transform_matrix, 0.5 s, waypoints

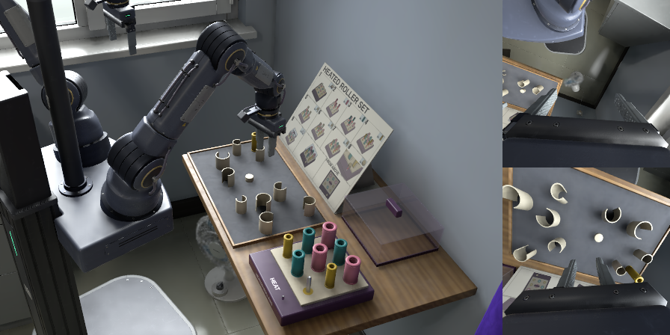R 494 -170 135, 0 0 -100, -8 100 0, 37. L 282 257 370, 0 0 -100, 0 100 0, 110. Base. Camera -458 -1268 1161, 51 62 -60, 78 -62 2
right matrix: -0.997 -0.081 -0.004 0.494 -0.081 0.997 0.002 -0.170 0.003 0.003 -1.000 0.135; gripper: 0.037
left matrix: -1.000 0.000 -0.002 0.282 0.000 1.000 0.001 0.257 0.002 0.001 -1.000 0.370; gripper: 0.110
base: 0.000 0.000 0.000

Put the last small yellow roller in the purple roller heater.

right matrix: -0.961 -0.277 0.002 0.579 -0.277 0.961 0.000 -0.022 -0.002 -0.001 -1.000 0.107; gripper: 0.040
left matrix: -1.000 0.000 -0.002 0.282 0.000 1.000 0.001 0.258 0.002 0.001 -1.000 0.369
